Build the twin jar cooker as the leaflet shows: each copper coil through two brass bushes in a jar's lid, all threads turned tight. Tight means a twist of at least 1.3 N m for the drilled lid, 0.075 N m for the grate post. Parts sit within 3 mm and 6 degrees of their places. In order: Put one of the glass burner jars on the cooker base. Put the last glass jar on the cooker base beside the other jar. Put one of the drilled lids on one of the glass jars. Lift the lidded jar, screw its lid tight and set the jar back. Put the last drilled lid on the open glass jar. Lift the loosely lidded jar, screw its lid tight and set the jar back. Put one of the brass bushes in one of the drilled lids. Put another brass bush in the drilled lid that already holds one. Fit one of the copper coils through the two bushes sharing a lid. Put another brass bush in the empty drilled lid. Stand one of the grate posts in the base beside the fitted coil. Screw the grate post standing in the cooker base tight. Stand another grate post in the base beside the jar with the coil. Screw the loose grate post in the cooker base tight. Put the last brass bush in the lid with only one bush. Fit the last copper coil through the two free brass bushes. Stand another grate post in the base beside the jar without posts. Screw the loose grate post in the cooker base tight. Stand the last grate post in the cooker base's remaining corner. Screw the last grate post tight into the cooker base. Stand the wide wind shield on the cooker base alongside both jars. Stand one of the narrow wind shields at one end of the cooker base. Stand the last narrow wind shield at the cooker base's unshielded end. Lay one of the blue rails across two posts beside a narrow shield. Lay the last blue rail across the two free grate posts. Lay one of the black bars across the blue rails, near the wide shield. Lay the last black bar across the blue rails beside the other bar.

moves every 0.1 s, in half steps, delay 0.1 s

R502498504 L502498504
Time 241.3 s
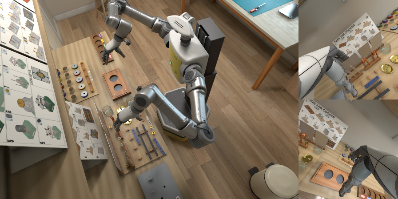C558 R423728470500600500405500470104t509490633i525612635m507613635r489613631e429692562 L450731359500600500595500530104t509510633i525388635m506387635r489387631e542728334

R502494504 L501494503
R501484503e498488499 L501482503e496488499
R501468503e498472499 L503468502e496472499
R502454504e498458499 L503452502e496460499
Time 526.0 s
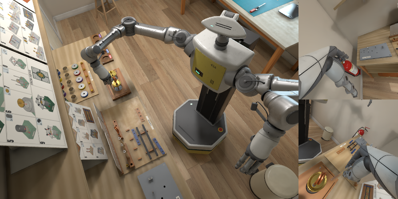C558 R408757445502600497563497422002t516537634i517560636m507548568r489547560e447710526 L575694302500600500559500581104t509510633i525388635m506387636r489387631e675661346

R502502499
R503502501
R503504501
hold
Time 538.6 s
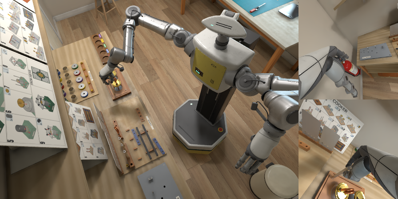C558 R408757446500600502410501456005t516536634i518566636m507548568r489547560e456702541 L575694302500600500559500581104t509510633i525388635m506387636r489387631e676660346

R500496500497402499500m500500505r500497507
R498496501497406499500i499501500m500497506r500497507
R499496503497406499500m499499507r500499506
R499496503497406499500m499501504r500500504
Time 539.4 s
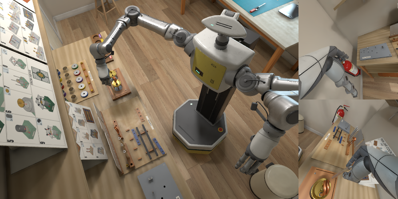C558 R408757446499600500534501406009t516533634i517569636m507547579r489544571e452702535 L575694302500600500559500581104t509510633i525388635m506387636r489387631e675660346

R502496499501426497500
R503496498501464497500
hold
hold
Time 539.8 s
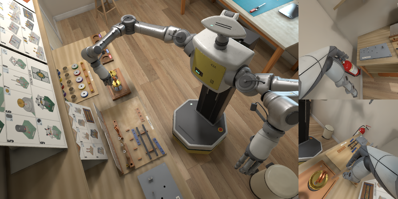C558 R408757445500600500563500422008t516533634i517569636m507547580r489544571e447707527 L575694301500600500559500581104t509510633i525388635m506387636r489387631e676660347

R502498503500502500500t500501500i500498500
R501498502500506500500t501504500i501494500
R500498500500508500500t501505500i501493500
R503498501501508502500t501505500i501493500
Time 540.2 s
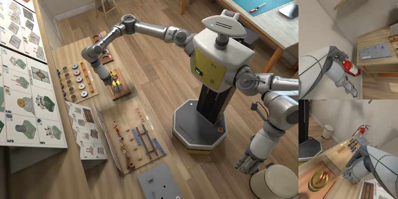C558 R408757445500600500561500421004t516536634i517565636m507547580r489544571e447707527 L575694302500600500559500581104t509510633i525388635m506387636r489387631e676660346

R503498501501508502500t501504500i500498499
R502498503500514500500t500503499i500494498
R501500502500550500500t500507497i501490496m500500498r500500498
R501498502500588500500t501512496i502485495m500500496r500500497e542454566
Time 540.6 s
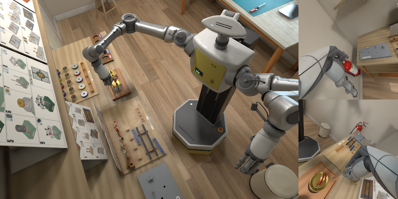C558 R408757445500600500553500415001t516538635i517563636m507547580r489544571e448706529 L575694301500600500559500581104t509510633i525388635m506387636r489387631e676660346

R503498505500606500500t501513496i503485495r500500497
R502498506498608501500t501512496m500500497r500500497
R502498503498602501500t501511496m500500497r500500497
R504498502498596501500t501511497m500500497r500500497
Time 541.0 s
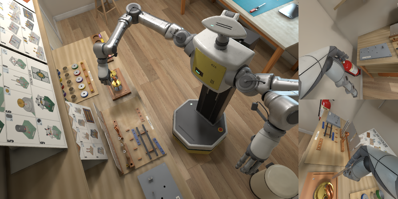C558 R408757445501600502475502403000t517539634i518563636m507547575r489544566e458695543 L575694302500600500559500581104t509510633i525388635m506387636r489387631e675660346

R504498502498594504500t500511497m500500497r500500497
R504498502498596504500t500511497m500500497r500501497
R504498502499600503500t500511496m500500497r500501497
R503498501499606503500t500511496m500500497
